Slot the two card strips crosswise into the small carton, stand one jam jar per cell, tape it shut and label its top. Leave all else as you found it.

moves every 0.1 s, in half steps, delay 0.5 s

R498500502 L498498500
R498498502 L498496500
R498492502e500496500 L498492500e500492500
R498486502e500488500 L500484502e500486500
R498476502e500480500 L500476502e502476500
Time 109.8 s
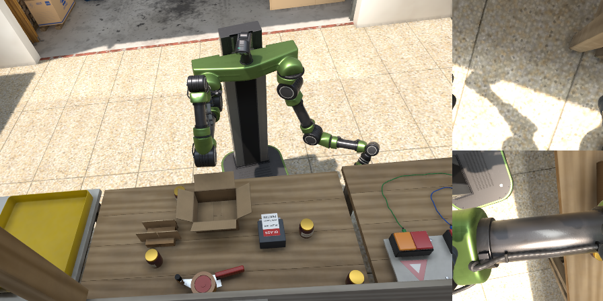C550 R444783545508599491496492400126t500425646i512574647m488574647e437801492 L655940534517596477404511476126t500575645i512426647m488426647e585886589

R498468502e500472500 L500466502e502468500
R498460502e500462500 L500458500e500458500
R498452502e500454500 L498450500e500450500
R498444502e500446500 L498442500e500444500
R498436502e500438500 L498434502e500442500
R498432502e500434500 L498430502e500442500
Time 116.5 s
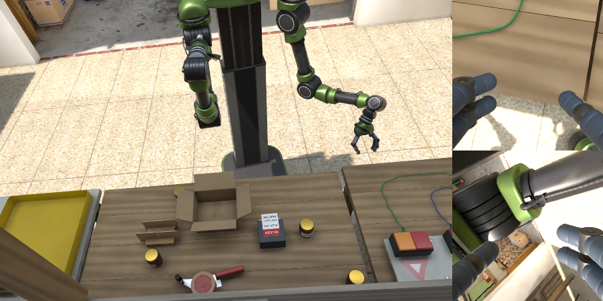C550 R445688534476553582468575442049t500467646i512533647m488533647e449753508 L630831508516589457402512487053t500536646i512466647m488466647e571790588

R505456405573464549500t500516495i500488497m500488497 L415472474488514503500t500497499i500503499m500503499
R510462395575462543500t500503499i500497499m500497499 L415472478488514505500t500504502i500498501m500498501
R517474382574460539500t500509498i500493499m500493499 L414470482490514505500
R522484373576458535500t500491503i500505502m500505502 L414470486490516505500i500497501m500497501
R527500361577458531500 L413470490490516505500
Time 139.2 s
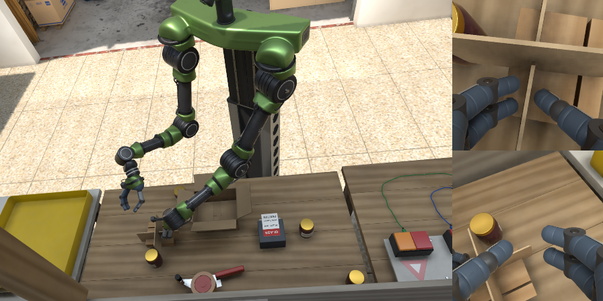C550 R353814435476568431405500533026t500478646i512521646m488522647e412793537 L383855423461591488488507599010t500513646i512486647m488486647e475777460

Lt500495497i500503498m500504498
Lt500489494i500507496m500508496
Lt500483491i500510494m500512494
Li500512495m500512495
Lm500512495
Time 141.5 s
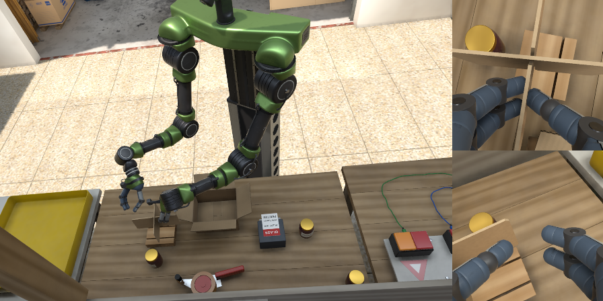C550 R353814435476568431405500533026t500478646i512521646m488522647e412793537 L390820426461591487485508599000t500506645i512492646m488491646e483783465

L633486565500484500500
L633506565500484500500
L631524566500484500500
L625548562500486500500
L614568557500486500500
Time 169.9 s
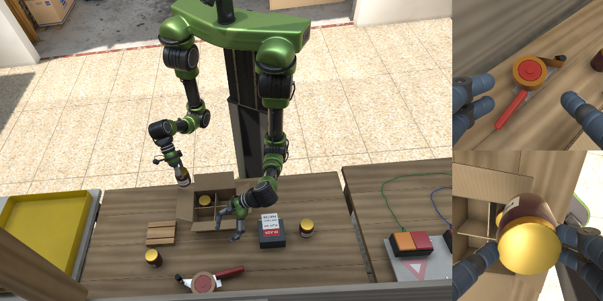C550 R411801470509599504467500595049t500467645i512532646m488534647e427794552 L462799392449568447428500569060t500539646i512462646m488462646e519794487

R624502428498448498500
R616522432500450498500
R603546440500456498500
R572578457500468498500
R542600476
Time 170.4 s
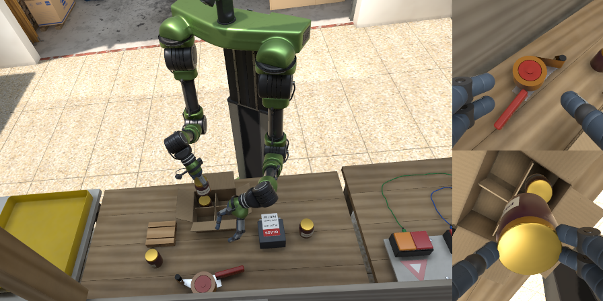C550 R435801455507599507436499577049t500467645i512532646m488534647e425794538 L462799392449568447428500569060t500539646i512462646m488462646e519794487

R517600492498492498500
R504584500
R498554502
hold
Rt500526492m500476493
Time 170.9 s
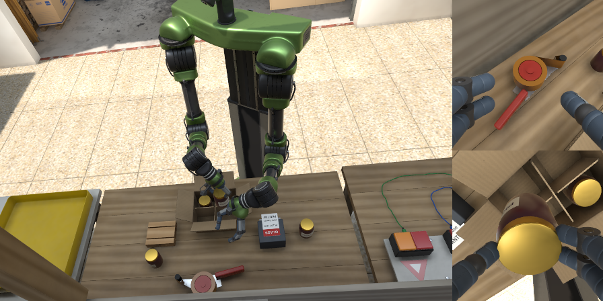C550 R455809443505599510416499554049t500467645i512532646m488534647e428791525 L462799392449568447428500569060t500539646i512462646m488462646e519794487

hold
hold
hold
hold
hold
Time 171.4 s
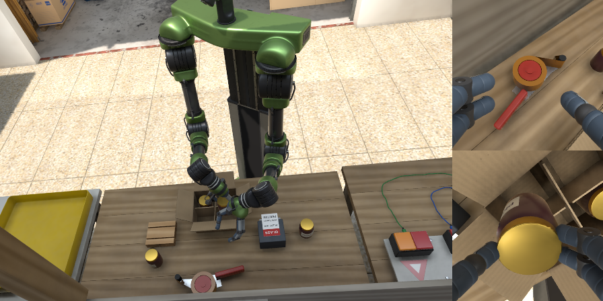C550 R457822442506599509415500552049t500467645i512532646m488534647e428792528 L462799392449568447428500570060t500539646i512462646m488462646e519794487

R498496504
L500498504
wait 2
R498516500502502502500
R498538498504502504500
R498562498506502503500
R498576498
R498582500
R500586502
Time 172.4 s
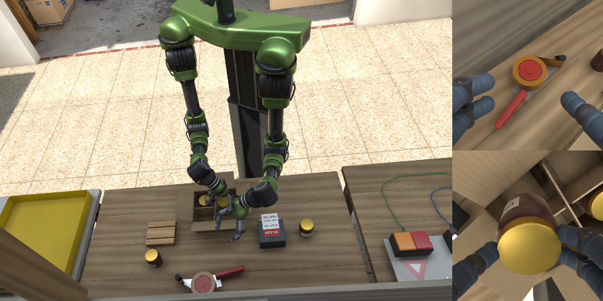C550 R456823442506599509415500553049t500467645i512532646m488534647e428792529 L462799392449568447428500570060t500539646i512462646m488462646e519794487

R500582504
R500574504
R500558502
R498544502
R500534502
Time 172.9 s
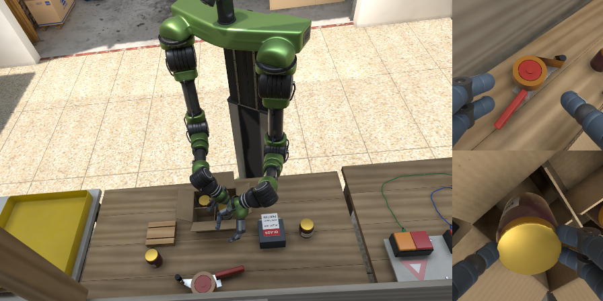C550 R456836442504599512415497553049t500467645i512532646m488534647e428792529 L462799392449568447428500570060t500539646i512462646m488462646e519794487

R498528502
R500518502
R500510502t500520495i500483496m500482495
R500502502t500507499i500494499m500494499
Rt500499500i500501500m500501500
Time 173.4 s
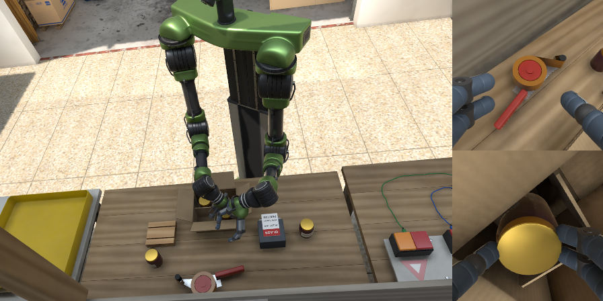C550 R456850442504599512415497553049t500467645i512532646m488534647e428792530 L462799392449568447428500570060t500539646i512462646m488462646e519794487

Rt500498500i500502500m500502500
Rt500497500i500503500m500502500
Rt500497500m500502500
Rt500497500i500502500m500502500
hold
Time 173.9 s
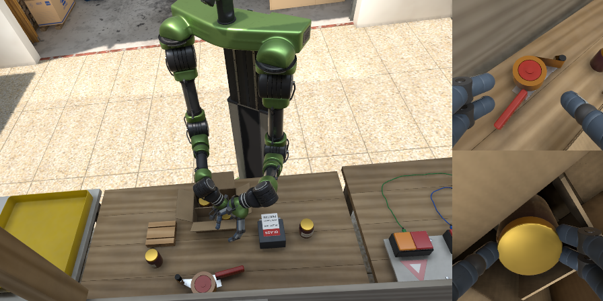C550 R456853442504599512416497553050t500467645i512533646m488535647e428792530 L462799392449568447428500570060t500539646i512462646m488462646e519794487

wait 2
R500476502 L503504494504494500500t500504500i500495500m500495500
R500450502t500499501i500501500m500499500 L506514483510486499500t500505500i500494500m500494500
R500418502 L513526469518476498500
R496394502 L518536456522468498500
R481384508494500503500 L524546441528458495500
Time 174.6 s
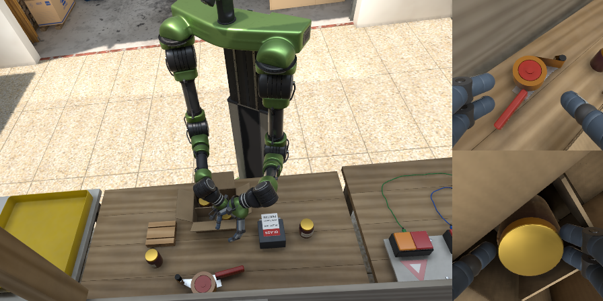C550 R456853442504599512416497553059t500462645i512537646m488539647e428792530 L462799392449568447428500570060t500539646i512462646m488462646e519794487

R459384516489498507500 L529556431534450495500
R428410527479494510500 L533562424538446494500
R401436538471492515500 L534564420540444494500
R380460544466490517500 L534562420540442494500
R370470549462490518500 L535560422537444492500
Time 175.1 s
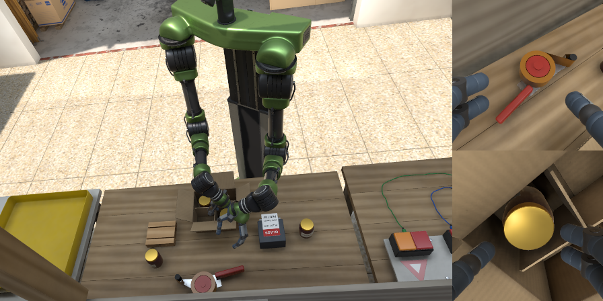C550 R456840442504599511415497553060t500461646i512538646m488538647e428792530 L464803387457574448420495559070t500544646i512457646m488457646e519794485

R368474549462490518500 L531554431533450493500
R368476549460490518500 L526548439530456495500
R370476547460490520500 L522538454522466496500
R370478547460490520500 L517526466516474496500
R370478547460490520500 L510514481
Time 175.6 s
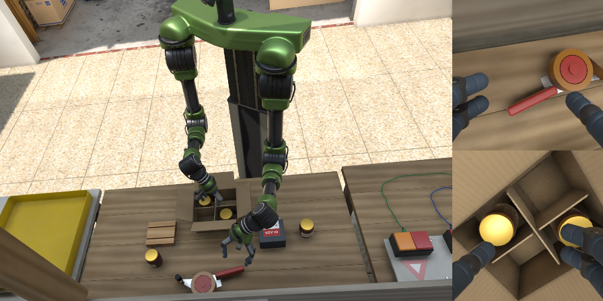C550 R436825447495600492413500549060t500461646i512538646m488538647e426794544 L472818370480589459403487519070t500544646i512457646m488457646e516792471

R368478547460490520500 L505506491504492500500
R368478547460490520500
R368478545460490520500
R372478545462490520500
R378478542464490520500
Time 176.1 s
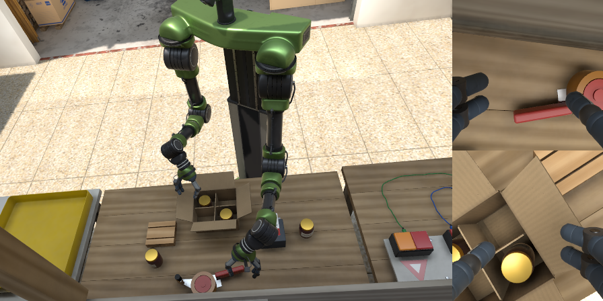C550 R412821455486593467410502543060t500461646i512538646m488538647e428794559 L477825361490595470401488495070t500544646i512457646m488457646e515790463

R395482536470492517500
R418486528475494512500
R450490519
R475496510492500505500
hold
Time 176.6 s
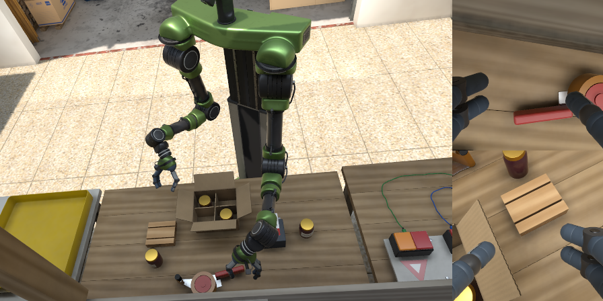C550 R386816463479578442407502536060t500461646i512538646m488538647e438792564 L477826360491595471401488493070t500544646i512457646m488457646e515789461

hold
hold
hold
hold
L500498500
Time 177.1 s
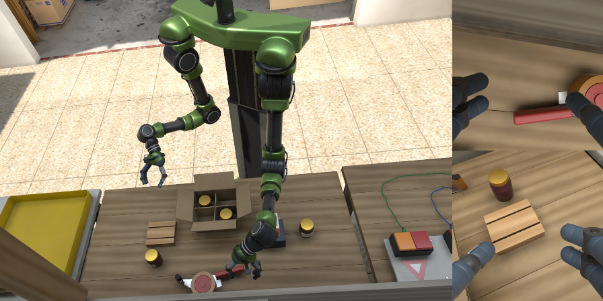C550 R373814467476568431406500533060t500461646i512538646m488538647e440793559 L477826360491595471401488493070t500544646i512457646m488457646e515789461

R502500502
hold
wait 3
B499495506
B497487517
B495477530
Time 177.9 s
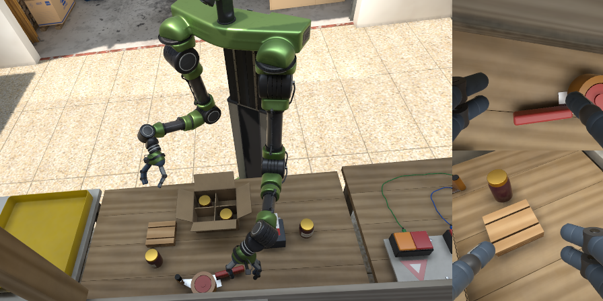C550 R373814467476568431406500533060t500461646i512538646m488538647e440793559 L477826360491595471401488493070t500544646i512457646m488457646e515789461

L497496506 B493469541
B492460552
B491453561
B490448568
B490444574
B490441578
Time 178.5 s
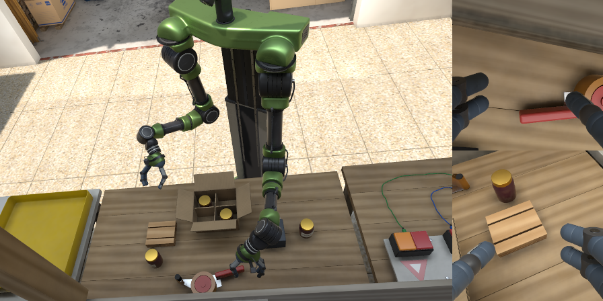C550 R374814465479568430404500529060t500461646i512538646m488538647e436793560 L482826362492595471401488488070t500544646i512457646m488457646e514789466

B490439580
B490440579
B490442577
B490445573
B490450566
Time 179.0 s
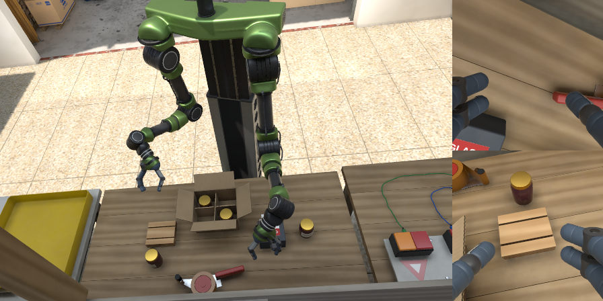C550 R372814458495568427400500507060t500461646i512538646m488538647e412793565 L501826383499595469407488467070t500544646i512457646m488457646e510789491

B491456558
B493464548
B494472538
B496481526
B498490514
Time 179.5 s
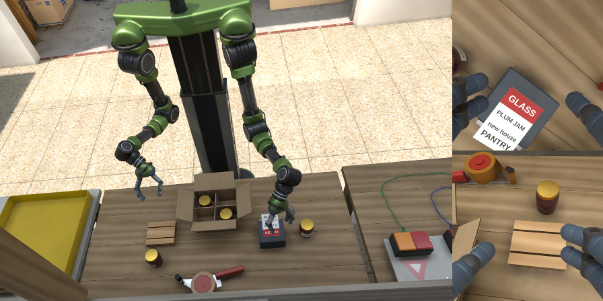C550 R374814448518568429403500476060t500461646i512538646m488538647e377793561 L520826416508595470421488440070t500544646i512457646m488457646e494789524

hold
R504498502
hold
hold
hold
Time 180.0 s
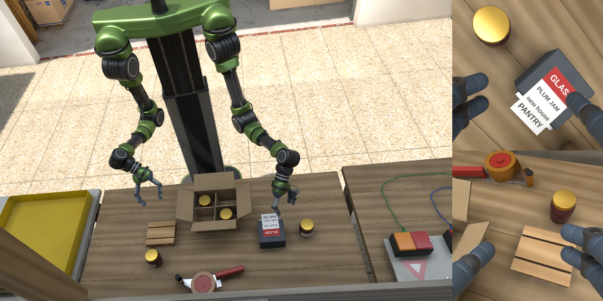C550 R376814444528568432407500462060t500461646i512538646m488538647e365793558 L525826433513595472430488429071t500544646i512457646m488457646e486789534

hold
hold
hold
hold
L508504497502492502500
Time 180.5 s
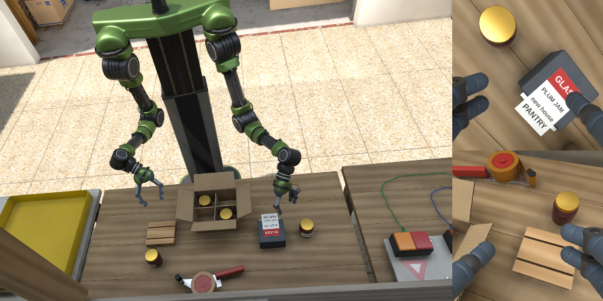C550 R377814444528568432408500462060t500461646i512538646m488538647e365793557 L526826434513595472431488429071t500544646i512457646m488457646e486789534

L515508492505484506500
L527514483509472509500
L536520476511462511500
L547528471515450515500
L557534464518442516500
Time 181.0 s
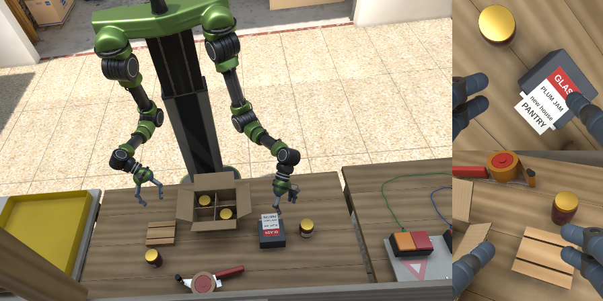C550 R377814444528568432408500462060t500461646i512538646m488538647e365793557 L526826434513595472431488429071t500544646i512457646m488457646e486789534

L561538462518438518500
L563536462518438518500
L557532466516442517500
L549528471515450515500
L538522478511460511500
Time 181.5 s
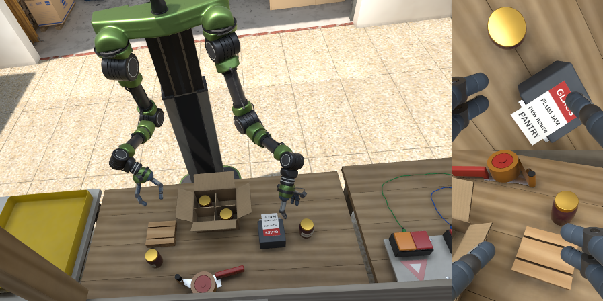C550 R376814444528568432408500462060t500461646i512538646m488538647e365793557 L531829430511597480447489416071t500544646i512457646m488457646e489787529

L527514485509470507500
L515508492504482504500
hold
hold
hold
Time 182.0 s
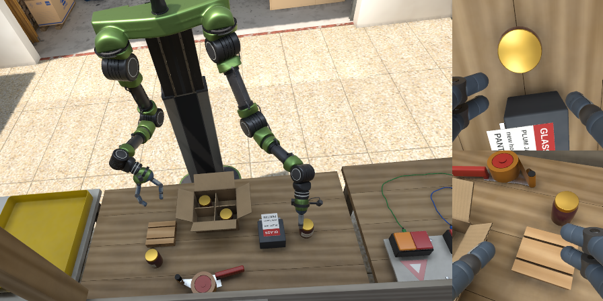C550 R377814444528568432408500462060t500461646i512538646m488538647e365793557 L544838423503600497488497401071t500544646i512457646m488457646e499777514

hold
L507510509
L514522519
L518540524
L516550523
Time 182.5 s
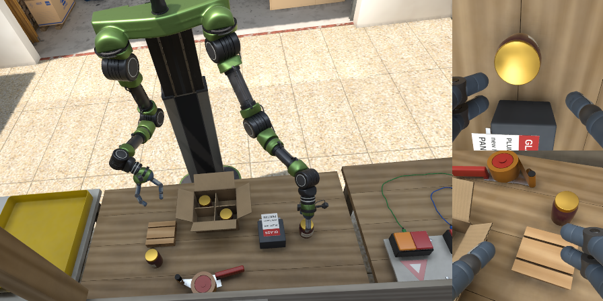C550 R377814444528568432408500462060t500461646i512538646m488538647e365793557 L546839421500600500499500400071t500544646i512457646m488457646e500774512

L510554515
L505552508
L500546504
L498540502
L498528502
hold
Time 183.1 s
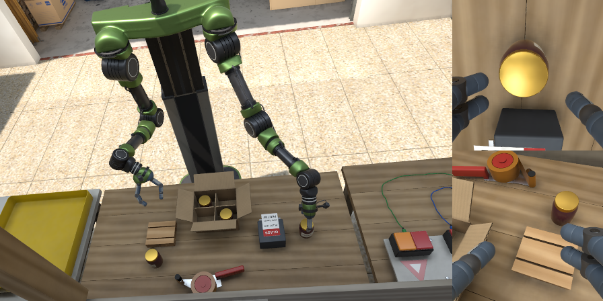C550 R377814444528568432408500462060t500461646i512538646m488538647e365793557 L549845424500600500499500400071t500544646i512457646m488457646e501775513

hold
Lt500496500i500505500m500505500
Lt500495500
Lt500495500i500505500m500505500
Lt500495500i500505500m500505500
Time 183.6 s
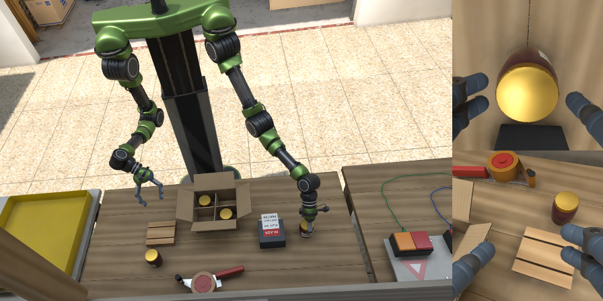C550 R377814444528568432408500462060t500461646i512538646m488538647e365793557 L550854425500600500499500400071t500544646i512457646m488457646e503773511

Lt500495500i500505500m500505500
Lt500495500i500505500m500505500
Lt500495500i500505500m500505500
Lt500499500i500505500m500505500
Lt500495499i500503500m500503500
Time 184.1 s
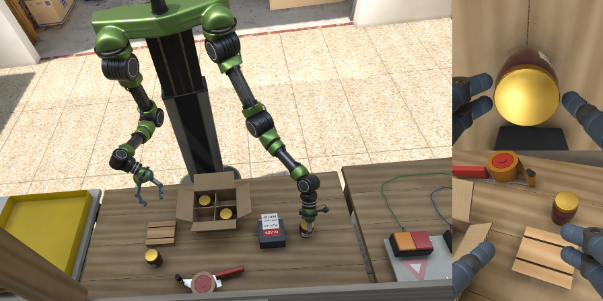C550 R377814444528568432408500462060t500461646i512538646m488538647e365793557 L550855425500600500499500400062t500540646i512461646m488461646e503772511

Lt500484496i500511498m500511498
Lt500474492i500518496m500518496
Lt500472491i500521495m500521495
Li500522494m500522494
hold
hold
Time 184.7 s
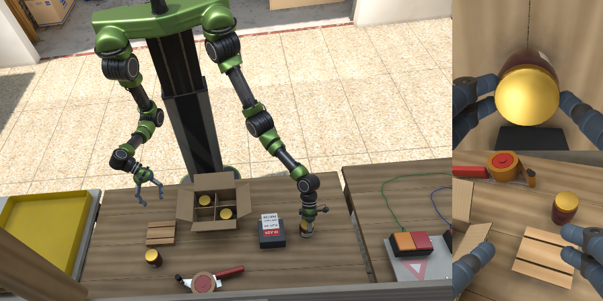C550 R377814444528568432408500462060t500461646i512538646m488538647e365793557 L550855425500600500499500400052t500535646i512466647m488466646e503773511

hold
hold
L498496504
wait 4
L498474502
L498448502
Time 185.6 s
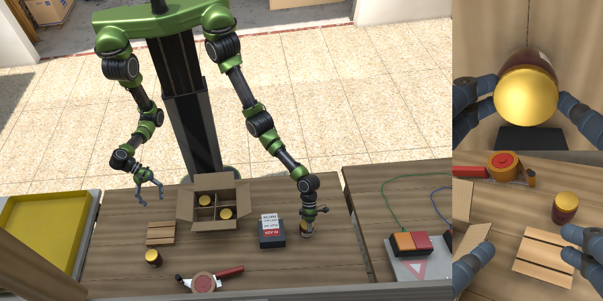C550 R377814444528568432408500462060t500461646i512538646m488538647e365793557 L550855425500600500499500400049t500533644i512467646m488467646e503773511

L500414500
L496388500
L484374504500502500500
L466368505500508500500
L437380510500514500500
L413394515500520500500
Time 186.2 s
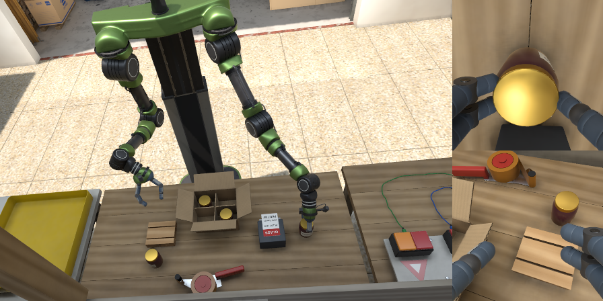C550 R377814444528568432408500462060t500461646i512538646m488538647e365793557 L549853425500600500499500400049t500533644i512467646m488467646e502774512

L393410518502524502500
L383418517502526502500
L375428518502528502500
L371436519500528500500
L367450519500530500500
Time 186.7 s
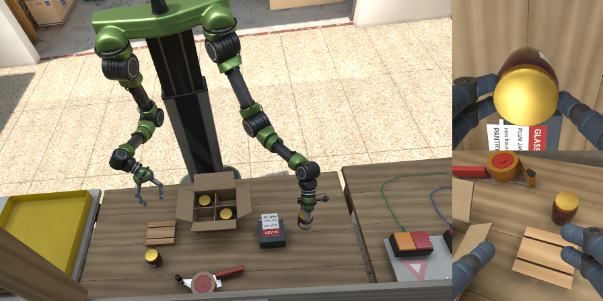C550 R377814444528568432408500462060t500461646i512538646m488538647e365793557 L546830425500600499496499400049t500533644i512467646m488467646e499778516

L363460521500530502500
L361474522500532502500
L359484522500532502500
L359492522500532500500
L359494522500532500500
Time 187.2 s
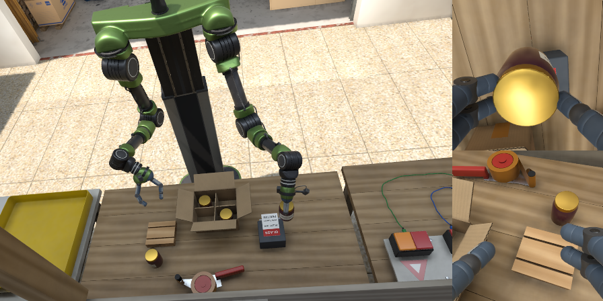C550 R377814444528568432408500462060t500461646i512538646m488538647e365793557 L523814428500600500479500402049t500533644i512467646m488467646e490783520

L359496522500532502500
L359496522500532502500
L359500522500530502500
L359502522500530500500
L361512522500530500500
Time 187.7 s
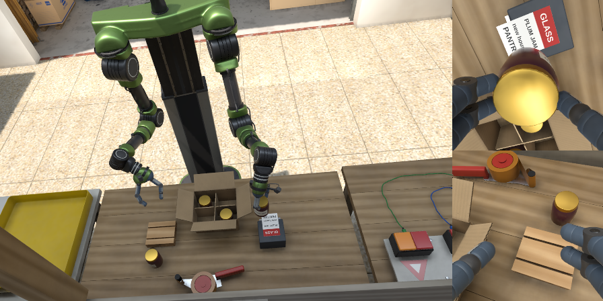C550 R376814444528568432408500462060t500461646i512538646m488538647e365793557 L496810432500600500458500409049t500533644i512467646m488467646e480787525

L361518522500532502500
L365528521500532502500
L367536521500530502500
L371542521500528502500
L379542520500526502500
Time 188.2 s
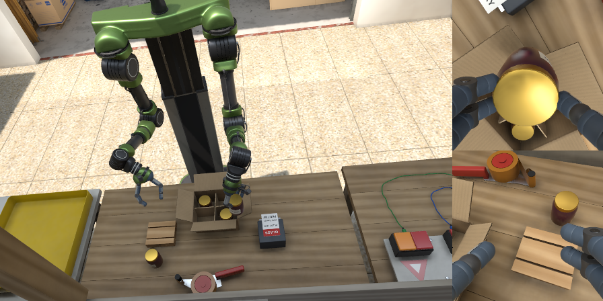C550 R376814444528568432408500462060t500461646i512538646m488538647e365793557 L468810435500600500440500420049t500533644i512467646m488467646e472789529

L397536518500524502500
L421528514500518500500
L453516509
L477506506500506500500
hold
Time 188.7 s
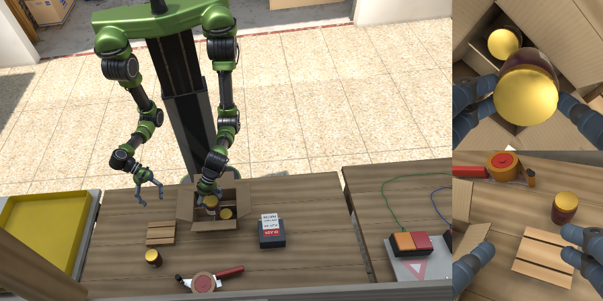C550 R376814444528568432408500462060t500461646i512538646m488538647e365793557 L441816439500600500424500434049t500533644i512467646m488467646e465790531

hold
hold
hold
hold
L502496502
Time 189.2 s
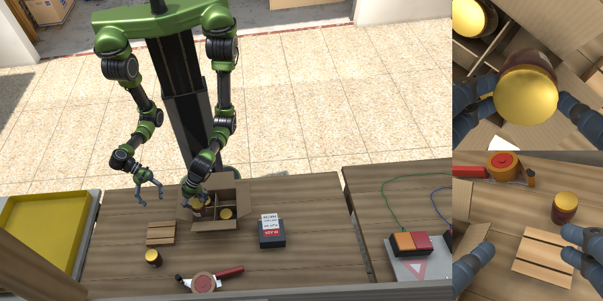C550 R376814444528568432408500462060t500461646i512538646m488538647e365793557 L426822441500600500417501444049t500533644i512467646m488467646e462789532

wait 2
L516512502500498500500
L527528505500496498500
L527554505
L517572504500496498500
L508584503500498500500
L502588504
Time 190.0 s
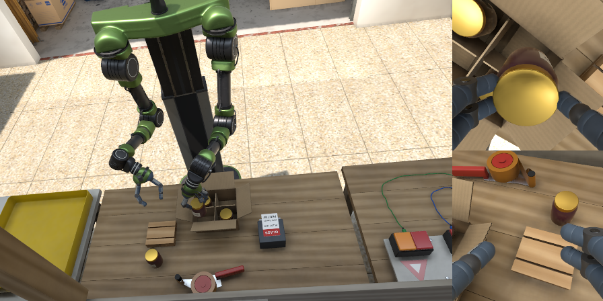C550 R376814444528568432408500462060t500461646i512538646m488538647e365793557 L426822441500600500417500444049t500533644i512467646m488467646e462789531

L502588504
L500582502t500474493i500523494m500523494
L500568502
L500550502
L500536502
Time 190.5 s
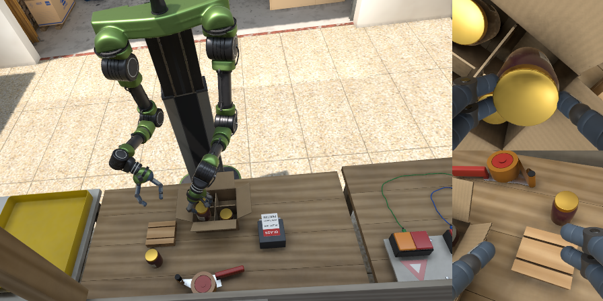C550 R376814444528568432408500462060t500461646i512538646m488538647e365793557 L430837441501600501418501442049t500533644i512467646m488467646e463791535

L500528502
L502518502
L500510502t500480495i500517496m500517496
Lt500493499i500506499m500506499
Lt500501500i500499500m500499500
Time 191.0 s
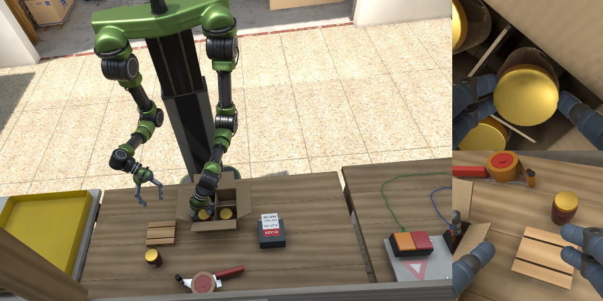C550 R376814444528568432408500462060t500461646i512538646m488538647e365793557 L430850441501600501418501442049t500533645i512467646m488467646e463791535

Lt500502500i500498500m500498500
Lt500503500i500497500m500497500
Lt500503500i500497500m500497500
hold
Lt500502500
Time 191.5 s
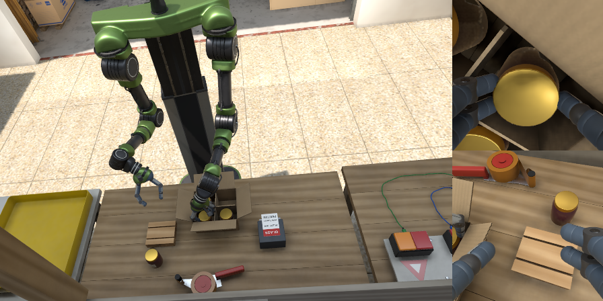C550 R376814444528568432408500462060t500461646i512538646m488538647e365793557 L430853441501600501418501442051t500534645i512466646m488466646e463791535

hold
hold
R499504490506506499500t500494500i500506500m500506500 L502476502
R495512474514512501500 L500448502
R491524451526522501500 L500414502
R487534431536530500500 L502392504
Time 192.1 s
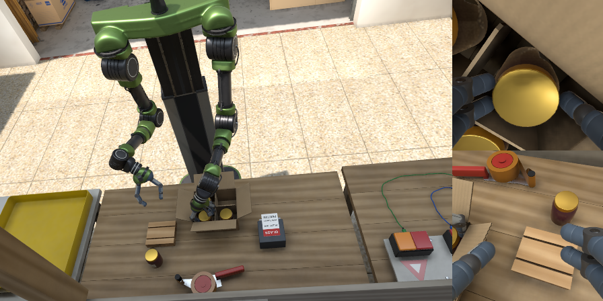C550 R376814444528568432408500462060t500461646i512538646m488538647e365793557 L429853441501600501418501442058t500538645i512463646m488463646e463791535

R483544409544538500500 L518380504494504499500
R480550395552544501500 L541382508485512495500
R479554388556548501500 L576406513473522493500
R479554384559550502500 L606432518463530488500
R479554384559550502500 L629454522454534486500
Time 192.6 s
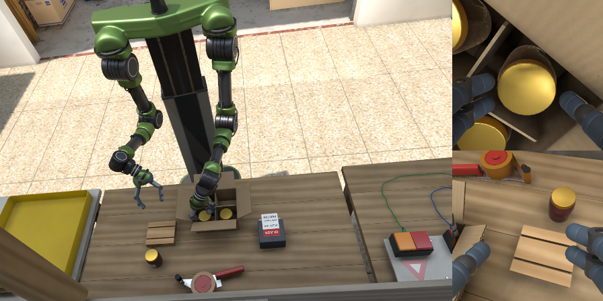C550 R376816440524572435406502467070t500456646i512543646m488543647e363793553 L430847442501600501418501442059t500538645i512462646m488462646e463791536

R479552386557550502500 L639464523450538485500
R480548395552546501500 L641468522448538485500
R483544407546540501500 L641468520448540485500
R485534429536532500500 L641468520448538485500
R489524449526524501500 L640468518448538485500
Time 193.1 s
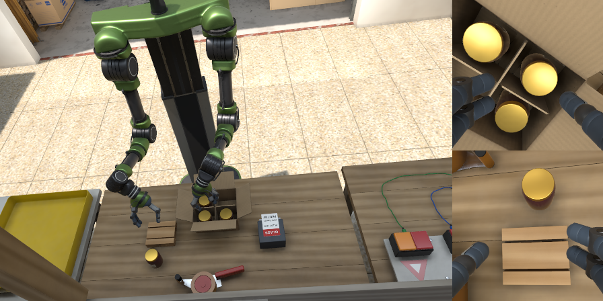C550 R371827420509591460400508497071t500455646i512543646m488544647e359793527 L439827442503599488413497450059t500538645i512462646m488462646e466792541

R493514473 L634470519450536485500
L624472518452534485500
R500500498 L604476514461528488500
R500498502500500500500 L577482510471522491500
L547490507483514494500
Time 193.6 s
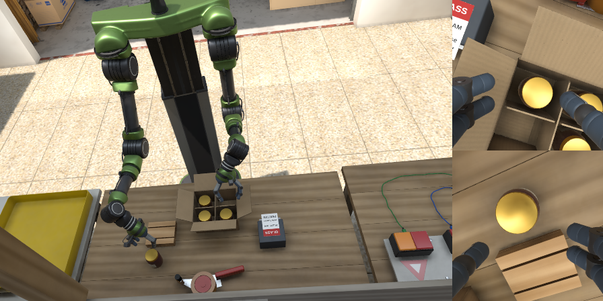C550 R367837400501600494404503529071t500455646i512543646m488544647e357783496 L467820445505589454403493477059t500538645i512462646m488462646e470794558

hold
hold
L502498502
hold
R500498502
